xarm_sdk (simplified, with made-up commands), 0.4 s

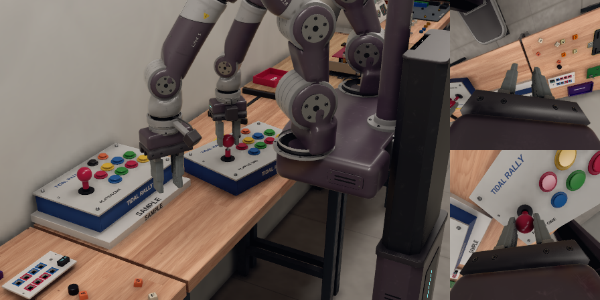R 401 -81 116, 0 0 -100, -70 -71 -1, 35. L 269 393 249, 0 0 -100, 50 87 0, 32. Base. Camera -410 1328 893, 45 -77 -44, -87 -50 -1
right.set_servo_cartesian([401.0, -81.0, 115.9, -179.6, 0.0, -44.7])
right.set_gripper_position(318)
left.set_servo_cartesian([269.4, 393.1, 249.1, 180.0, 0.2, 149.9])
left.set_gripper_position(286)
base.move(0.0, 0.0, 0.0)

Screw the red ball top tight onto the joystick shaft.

right.set_servo_cartesian([401.1, -81.1, 112.2, -179.6, 0.0, -44.6])
right.set_gripper_position(1)
left.set_servo_cartesian([269.4, 393.0, 249.1, 179.9, 0.1, 149.9])
base.move(0.1, -0.2, 0.0)
